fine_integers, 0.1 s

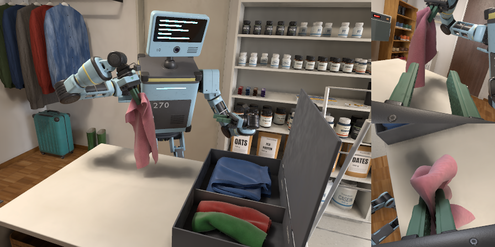R 403 -199 1169, 28 41 -87, 84 -55 1, 8. L 387 196 1064, -4 -99 15, -100 4 0, 40. Base. Camera 1492 -275 1467, -90 25 -35, 25 97 4
40311,-19875,116938,-24827,-13495,-6741,813,38743,19597,106416,10697,-11102,12442,3977,0,0,0

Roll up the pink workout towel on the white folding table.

41695,-17556,116938,-24457,-13993,-6645,434,38746,19587,106409,10708,-11099,12444,3977,-527,-539,-384
